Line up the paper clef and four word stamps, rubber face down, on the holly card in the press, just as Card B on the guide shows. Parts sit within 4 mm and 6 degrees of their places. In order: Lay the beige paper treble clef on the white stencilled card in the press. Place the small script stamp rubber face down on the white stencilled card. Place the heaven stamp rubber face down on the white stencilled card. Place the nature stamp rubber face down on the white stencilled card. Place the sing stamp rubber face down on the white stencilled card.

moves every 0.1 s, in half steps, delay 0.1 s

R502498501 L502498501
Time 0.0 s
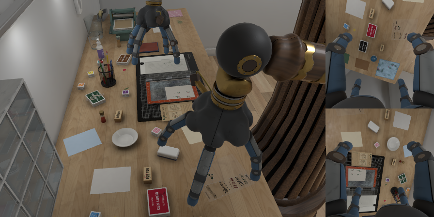C540 R488626481490596475414505551195t500390679i609500679m500609679r391500679e567589568 L525622350488599509537496593195t500610679i610500679m500390679r390500679e636569357

B499495504
B496483515
B492468528
B490457538
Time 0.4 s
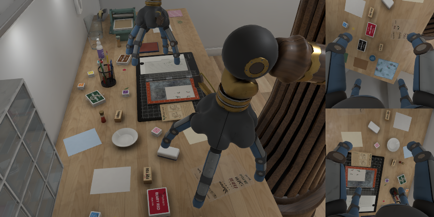C540 R488626479491596475413505548195t500390679i609500679m500609679r391500679e565589570 L529623350488599509534496594195t500610679i610500679m500390679r390500679e638569359

L501492516 B489451543
B489451542
B490458536
B494471526
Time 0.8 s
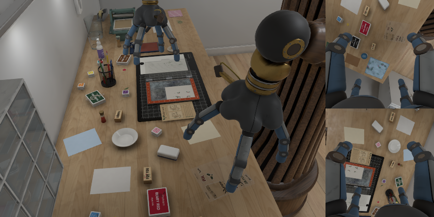C540 R486626482495596473407505537195t500390679i609500679m500609679r391500679e552589579 L543621359487599506522497598195t500610679i610500679m500390679r390500679e651569379

B498487513
hold
hold
hold
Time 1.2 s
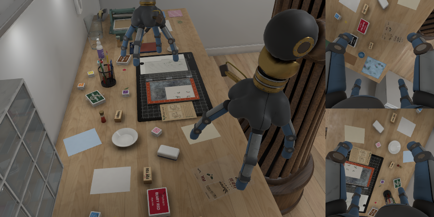C540 R485626481496596474406505534195t500390679i609500679m500609679r391500679e546588581 L546622359487599506518496598195t500610679i610500679m500390679r390500679e654569387

hold
hold
hold
hold
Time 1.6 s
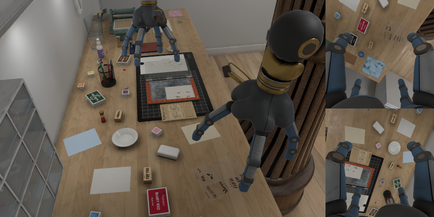C540 R486626481495596474406505534195t500390679i609500679m500609679r391500679e547589581 L547622359486599506518496598195t500610679i610500679m500390679r390500679e655569387

hold
R503500500
R503498500
Li504500499r496500498
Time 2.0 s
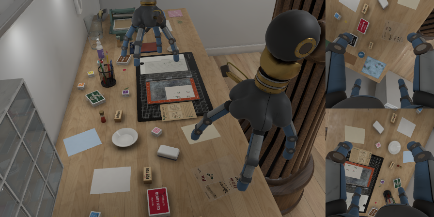C540 R486626481496596474406505534195t500390679i609500679m500609679r391500679e546589582 L547622359486599506518496598195t500610679i610500679m500390679r390500679e654569387

Li514500494r486500494
Li525500487r474500487
Li529500482r474500485
Lr480500487
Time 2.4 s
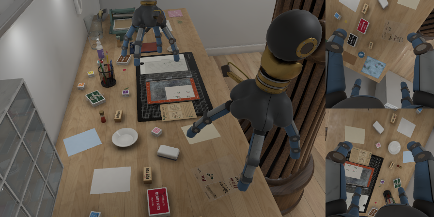C540 R486626481495596474406505534195t500390679i609500679m500609679r391500679e546589581 L547622359486599506518496598195t500610679i627500671m500390679r372500671e655569387

Li513500490r486500489
Li507500495
hold
hold
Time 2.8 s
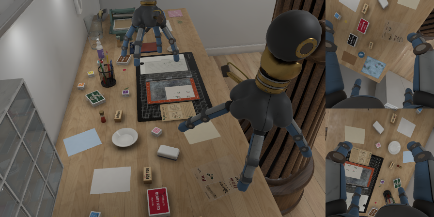C540 R486626481495596474406505534195t500390679i609500679m500609679r391500679e546589581 L547622359486599506518496598195t500610679i645500658m500390679r355500658e655569387

Ri505500498r495500498
Ri515500494r485500494
Ri526500487r474500487
Ri530500482r470500482
Ri523500484r477500484
